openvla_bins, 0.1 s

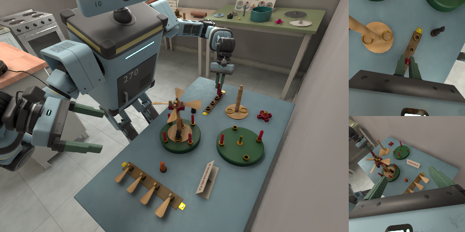R -193 34 452, 84 23 50, 23 67 -70, 110. L 241 -161 975, -7 91 42, -90 -23 36, 12. Base. Camera 700, -10 -71 -70

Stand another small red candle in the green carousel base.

128 128 128 128 128 128 255 130 134 110 127 121 121 0 128 128 128
